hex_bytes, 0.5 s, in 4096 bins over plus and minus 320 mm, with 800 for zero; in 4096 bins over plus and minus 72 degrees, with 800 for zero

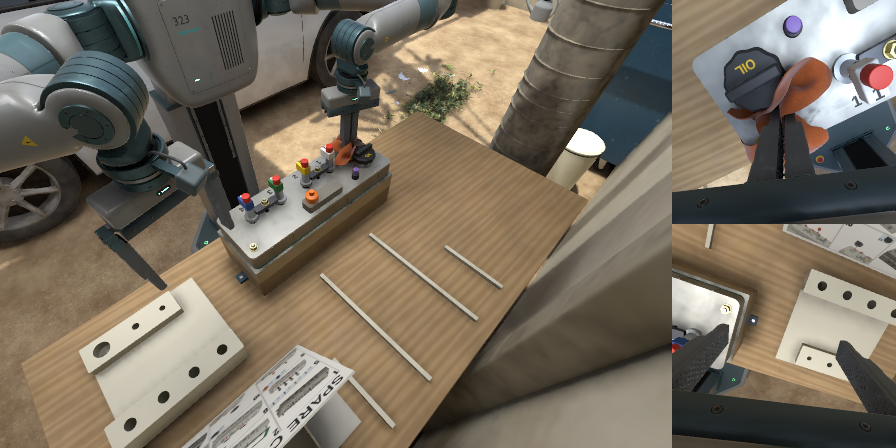R -222 428 276, 0 100 0, -57 1 -82, 128. L 39 533 666, 0 100 -1, -92 -1 -40, 3. Base. Camera 1482, 1 79 61, 100 -1 0

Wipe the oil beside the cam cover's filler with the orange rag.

8008008008008008000088278D1803800800800F53800800800
